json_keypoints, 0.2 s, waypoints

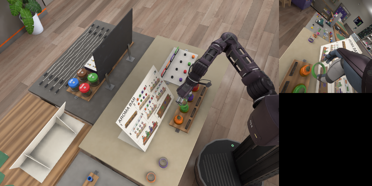R 418 -214 212, 0 0 -100, 82 57 0, 42, tips 13 13 104, 19 67 105, 5 68 105, -8 36 47, -18 35 42. Base. Camera 619 363 1201, 3 -55 -83, -100 6 -8
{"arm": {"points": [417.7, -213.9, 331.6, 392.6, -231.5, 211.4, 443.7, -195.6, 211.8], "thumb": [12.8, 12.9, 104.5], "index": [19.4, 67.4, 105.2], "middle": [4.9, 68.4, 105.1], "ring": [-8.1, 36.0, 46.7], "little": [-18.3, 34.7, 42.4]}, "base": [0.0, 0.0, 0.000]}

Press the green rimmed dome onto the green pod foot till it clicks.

{"arm": {"points": [401.7, -242.3, 287.3, 380.9, -254.4, 167.4, 421.4, -230.0, 167.3], "thumb": [12.8, 32.9, 100.5], "index": [18.3, 57.1, 104.0], "middle": [5.0, 57.5, 103.0], "ring": [-8.2, 35.8, 46.8], "little": [-18.1, 34.7, 42.3]}, "base": [-0.1, 0.1, 0.000]}
